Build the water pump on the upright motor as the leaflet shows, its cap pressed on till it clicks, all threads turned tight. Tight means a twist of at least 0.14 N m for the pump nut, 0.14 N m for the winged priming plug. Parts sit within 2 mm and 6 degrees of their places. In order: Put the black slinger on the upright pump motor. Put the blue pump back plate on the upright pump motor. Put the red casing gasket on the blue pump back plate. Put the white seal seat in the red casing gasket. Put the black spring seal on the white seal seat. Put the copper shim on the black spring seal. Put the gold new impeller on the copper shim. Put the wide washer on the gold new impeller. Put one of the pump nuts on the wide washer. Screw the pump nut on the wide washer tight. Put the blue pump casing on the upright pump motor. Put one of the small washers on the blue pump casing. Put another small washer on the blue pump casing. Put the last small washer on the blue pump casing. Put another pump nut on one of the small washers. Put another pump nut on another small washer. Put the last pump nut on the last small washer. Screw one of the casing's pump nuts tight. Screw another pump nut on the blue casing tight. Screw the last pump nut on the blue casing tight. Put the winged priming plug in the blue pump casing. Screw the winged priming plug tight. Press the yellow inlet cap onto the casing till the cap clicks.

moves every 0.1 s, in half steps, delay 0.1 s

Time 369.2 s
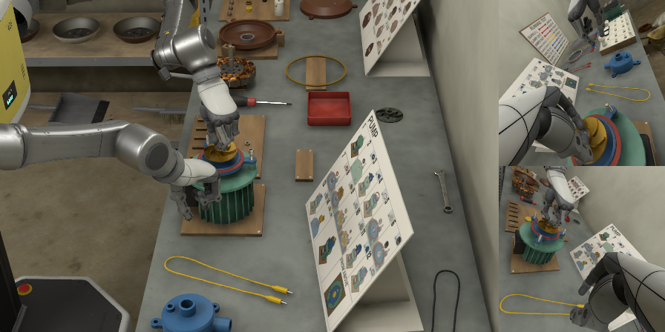C536 R461757564500600500575500566013t515530634i516571635m507547581r489543572e371675507 L469767634501600501474499597000t518461622i519437622m507453571r489456563e439710742

L504500504498594500500t501491497m500500497r500499498
L504500502498594502500e513520452
L502500502498588502500t501493498i501505499
L500500500498554502500t500498499i500501499m500500501
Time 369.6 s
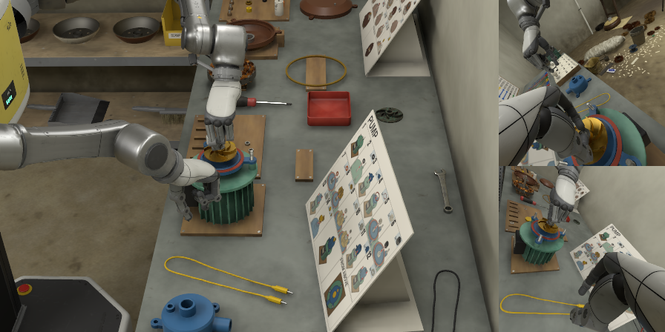C536 R461757564500600500575500566013t515530634i516571635m507547581r489543572e371675507 L469767634501600500531500595000t518461622i519438622m507453569r489455562e441710735

Lt500500499i500499500m500500502r500500501
L500500502502500500500t500501500
Lt500501500i500498501
L498500502t500502500
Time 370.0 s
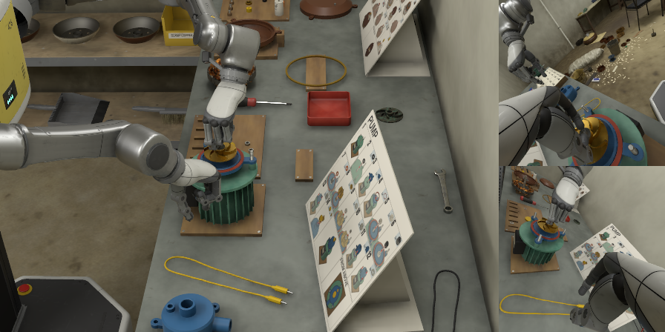C536 R461757564500600500575500566013t515530634i516571635m507547581r489543572e371675507 L470767634500600500538500592001t518462622i519436622m507453571r489455563e441710733

Lt500502500i500497500
Lt500502500
Lt500502500m500500501r500501501
Li499499501m500500505r500501505
L496496504t500502500m500500507r500501506
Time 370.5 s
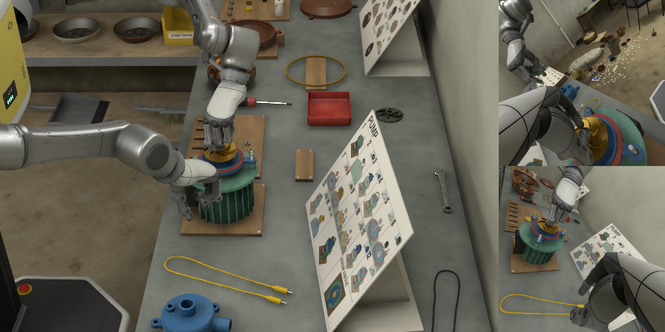C536 R462757564500600500575500566013t515530634i516571635m507547581r489543572e371675507 L470767634500600500538500592005t517465622i519433623m507453572r490456564e441710733

Lm500500506r500500506
Lm500500502r500500504
Lm500500502
Lm500500502
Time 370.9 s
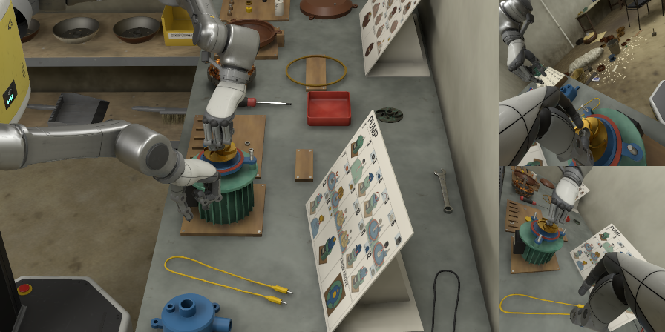C536 R462757564500600500575500566013t515530634i516571635m507547581r489543572e371675507 L469767634500600500538500592007t517466622i518433623m507453578r490456571e441710733

L498498502500476500500
L500500504500438500500m500500502
L498500506500414498500
L492498504498406498500e485520544
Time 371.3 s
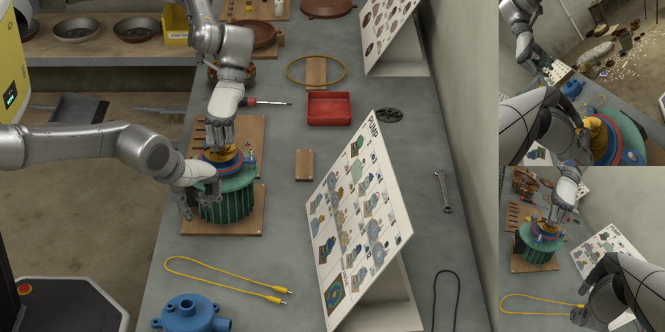C536 R462757564500600500575500566013t515530634i516571635m507547581r489543572e371675507 L470767634500600501510499599007t517466622i518432624m507453580r490456571e440707740

L492498500496406498500e484576526
L496500500496398498500e488592502
L498500500498388498500
L498498500498382498500
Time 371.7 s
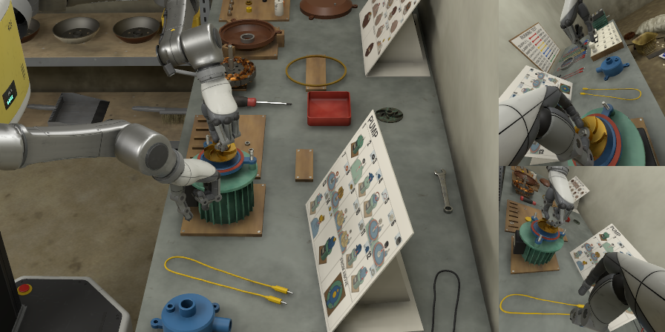C536 R462757565500600500575500566013t515530634i516571635m507547581r489543572e371675507 L469767634499600501442499582007t517466622i518432624m507453580r490456571e437721741

L496498498500380498500t500501500
L496498500500380498500
L498498500502382498500t500498500i500503499m500500499e516512390
L498498500504412498500t500499500i500501500m500499500e517482414
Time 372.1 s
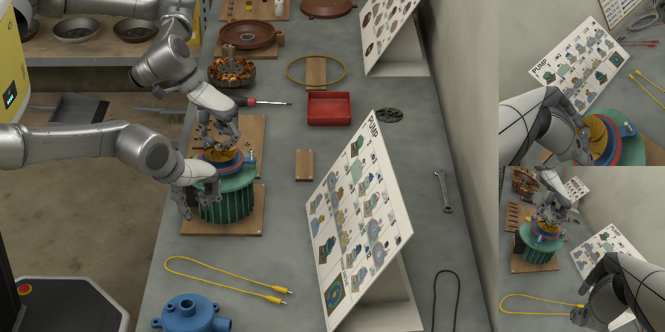C536 R461757564500600500575500566013t515530634i516571635m507547581r489543572e371675507 L469767634499600498400499509007t517467622i518433624m507453580r490456571e440729723

L498496500504456498500i500501500
Lt500496499i501504499m500500499r500500499
Lt500499500i500501500m499500500r500500501
Lt500499500i500502500r500500501
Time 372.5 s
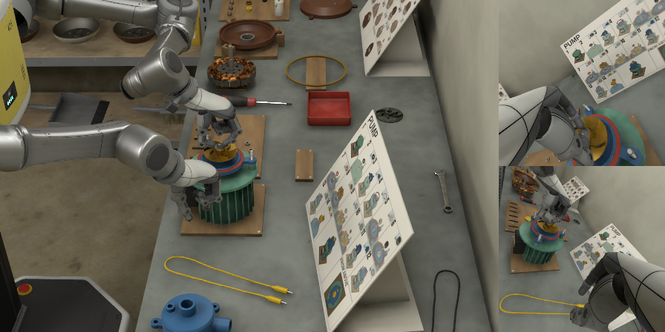C536 R462757565500600500575500566013t515530634i516571635m507547581r489543572e371675507 L469767634500600499402500480003t517463621i519436623m507453579r490456571e441727718

L496498502502502498500t500497500i500503499m500500498r500500498e502490500
L496498502500506498500t500496499i501504498m500500496r500500497e504480506
L498498502500506500500i501504498r500500497e504482506
Lt500498499i501504499m500500497r500500497
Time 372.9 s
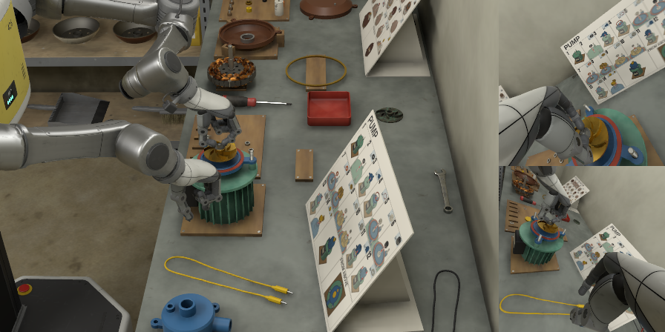C536 R462757564500600500575500566013t515530634i516571635m507547581r489543572e371675507 L469767634501600500402501482000t518461621i519437622m507453577r490456569e442724719

L498498502500530500500t500498500m500500498e501480532
L496500502500578500500t500498500r500499498
L496500504500608500500t500498500m500500499
L496502506498618502500
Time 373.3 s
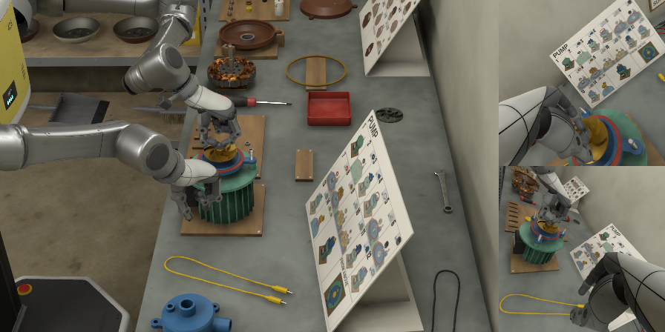C536 R461757564500600500575500566013t515530634i516571635m507547581r489543572e371675507 L469767634500600501402500518000t518461621i519437623m507453574r489456566e441719731

L498502506498620502500i500504499
L498502506498620502500
L498502504498614500500
L500500504496604500500t500498499i501506498
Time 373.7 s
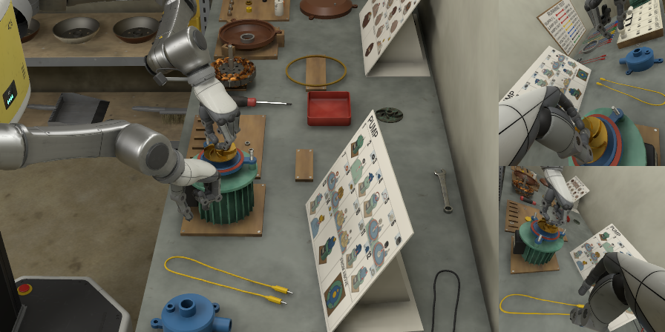C536 R461757564500600500575500566013t515530634i516571635m507547581r489543572e371675507 L469767634500600502450498587000t518461621i519436623m507453574r490455566e439710742

L502498504498596502500m500500499r500500499
L504498504498596502500i501505498e513506458
L500498502498598502500i501504498
L496500502498570502500t500499500i500502500
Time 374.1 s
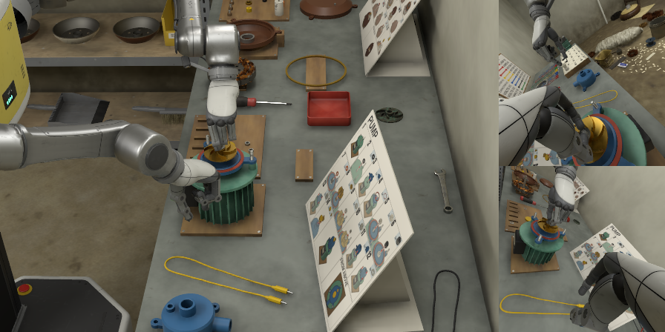C536 R461757564500600500575500566013t515530634i516571635m507547581r489543572e371675507 L470767634501600501519499598000t518461621i519437623m507453573r490455565e441708736

Li500500501m500500501r500500501
L496500504500476502500t500499499i500499500
L498500506502432502500t500500499i500498500
L498500506500408500500t500501500
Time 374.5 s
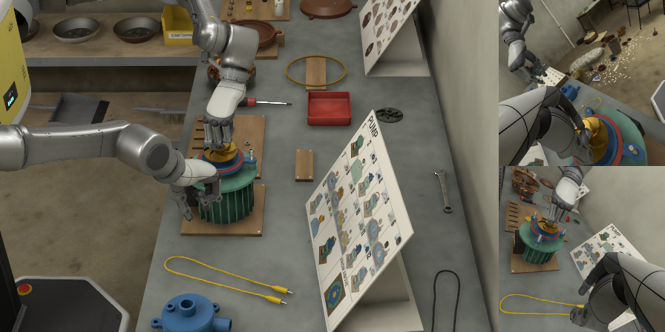C536 R462757564500600500575500566013t515530634i516571635m507547581r489543572e371675507 L469767634500600500526500597001t518462621i519436623m507453574r490455566e440707737

L496500502498404500500t499502500i499498500e485526542
L494500500498404500500e484588524
L496502502498396498500
L498500500498386496500t500501500i500499500m500500501r500500501
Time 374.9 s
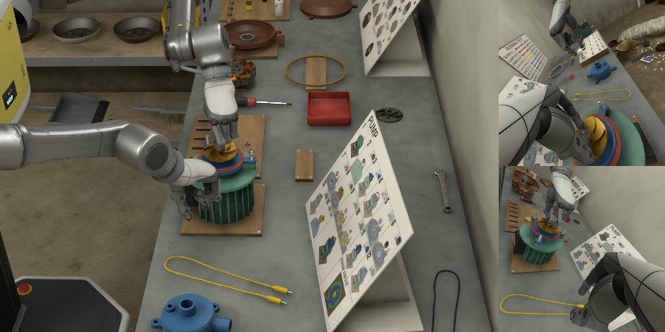C536 R462757565500600500575500566013t515530634i516571635m507547581r489543572e371675507 L469767634499600501449499586004t518463621i518433623m507453574r490455566e438718743

L498498500498380496500
L496498500500380498500t500501501i500499500m500500506r500501505
L496498500500380498500i500501500
L498498498502382498500t500501501i500500501e516510388
